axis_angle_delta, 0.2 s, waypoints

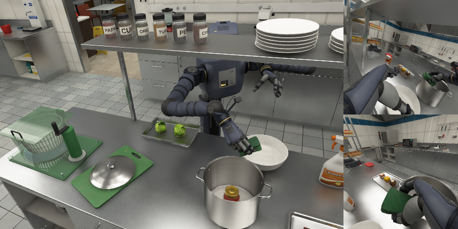R 717 -244 247, 29 57 -77, 93 -37 7, 49, tips 15 12 125, 23 76 126, 6 76 126, -10 41 64, -21 39 58. L 474 9 334, 42 -74 -52, -90 -38 -19, 96, tips 15 12 123, 21 -106 124, 4 -106 125, -13 -107 122, -28 -104 102. Camera 1393 -781 978, -80 24 -55, 34 94 -9

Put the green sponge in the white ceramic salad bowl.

right position: -2.5 4.2 -1.5; rotation: -0.07 -0.07 1.00 7.5; gripper: 3.4; thumb: 0.0 0.6 0.0; index: 0.0 -0.4 -0.1; middle: 0.1 -0.3 -0.1; ring: 0.0 0.0 0.0; little: 0.0 0.0 0.0
left position: 0.0 0.0 0.0
